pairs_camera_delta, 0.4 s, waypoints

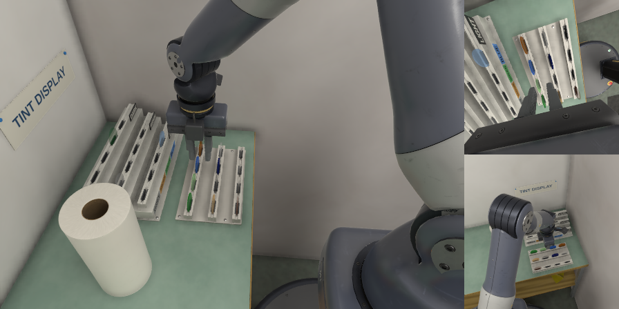R -69 -2 656, -3 71 71, 100 7 -3, 23. Base. Camera 563, 3 -71 -71

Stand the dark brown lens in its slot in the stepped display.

position x=+65 y=+59 z=-29 rotation rx=-0.2 ry=+0.2 rz=-0.2 | base forward=+0 left=+0 turn_left=+0.0
